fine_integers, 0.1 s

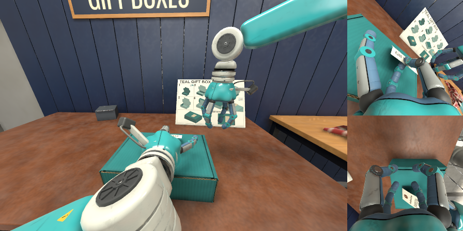R 510 -136 171, 1 1 -100, -66 76 0, 45, tips 0 -29 123, 29 0 123, 0 29 123, -29 0 123. L 443 17 156, 97 -8 -22, 21 -2 98, 0, tips 0 4 123, 76 0 122, 0 -4 122, -75 0 122. Base. Head 0 22. Camera 169 0 331, 93 0 -37, 0 -100 0
50958,-13564,17070,-10941,29313,52,4491,0,-2905,12320,2910,0,12333,0,2926,12336,-2871,0,12272,44311,1726,15593,14118,12981,10440,0,0,434,12264,7584,0,12157,0,-402,12160,-7506,0,12157,0,0,0,10,3828

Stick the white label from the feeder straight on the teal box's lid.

50954,-13552,17069,-10942,29313,52,4513,0,-2936,12326,2926,0,12306,0,2967,12287,-2905,0,12281,44393,1839,15264,14119,12987,10440,0,0,-945,11370,7633,0,12136,0,916,11344,-7514,0,12149,0,1,-5,10,3832
